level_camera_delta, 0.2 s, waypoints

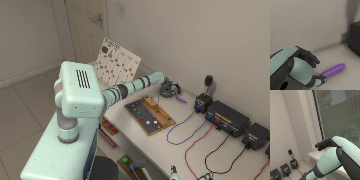R 151 543 331, 45 44 78, 90 -21 -39, 81, tips 13 -10 103, 18 89 104, 3 90 105. L 283 937 1158, 39 86 -33, -64 0 -76, 31, tips 13 -17 104, 20 -61 106, 6 -61 106. Base. Camera 981, 0 62 79, 100 0 0

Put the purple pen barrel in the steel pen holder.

R501500500500500500500 L508514494500498500499t500500500i501501500m500500500 B500500500
